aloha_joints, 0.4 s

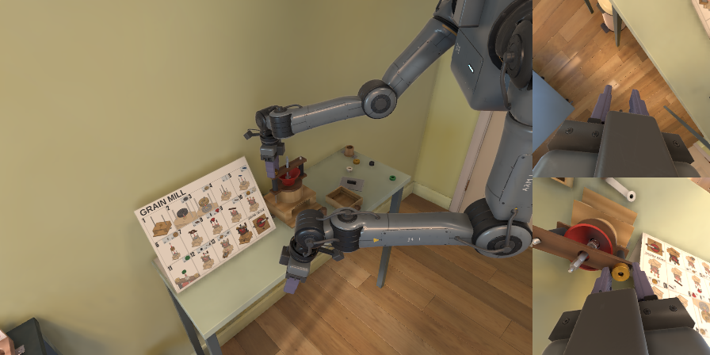R joints 34 -13 -7 50 53 -81 143, 580 -152 213, 0 0 -100, 5 100 0, 39. L joints -8 -1 3 97 3 -74 -3, 435 270 167, 26 2 -97, 6 -100 0, 34. Torso joints 704. Base. Camera 300 790 908, 25 -77 -59, -96 -25 -9
[-0.147, -0.024, 0.061, 1.700, 0.051, -1.290, -0.053, 0.36, 0.590, -0.220, -0.114, 0.867, 0.929, -1.422, 2.489, 0.42, 0.704, 0.000, 0.000, 0.000]

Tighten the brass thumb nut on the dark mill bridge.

[-0.147, -0.023, 0.060, 1.700, 0.052, -1.289, -0.053, 0.36, 0.516, -0.142, -0.189, 0.992, 0.579, -1.513, 1.952, 0.42, 0.704, 0.000, 0.000, 0.000]
